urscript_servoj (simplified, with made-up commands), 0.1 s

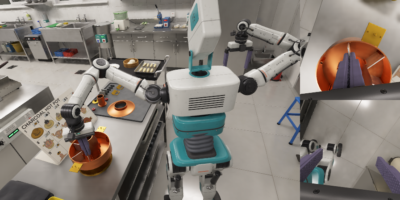R joints -16 115 54 118 -50 106 -131, 300 -308 329, 0 0 -100, 0 -100 0, 128. L joints 137 54 56 105 67 77 27, -124 597 165, 0 0 -100, -21 98 0, 2. Torso joints 377. Base. Camera -733 266 859, 82 -1 -57, -6 -99 -8
right: servoj([-0.2874, 2.0142, 0.9446, 2.0527, -0.8766, 1.8569, -2.2810])
right: rq_move(0)
left: servoj([2.3868, 0.9476, 0.9770, 1.8397, 1.1721, 1.3492, 0.4755])
left: rq_move(251)
set_torso([0.377])
set_base([0.000, 0.000, 0.0000])

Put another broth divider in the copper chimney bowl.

left: servoj([2.3861, 0.9518, 0.9901, 1.8437, 1.1790, 1.3359, 0.4730])
left: rq_move(255)
set_base([0.000, 0.000, -0.0001])
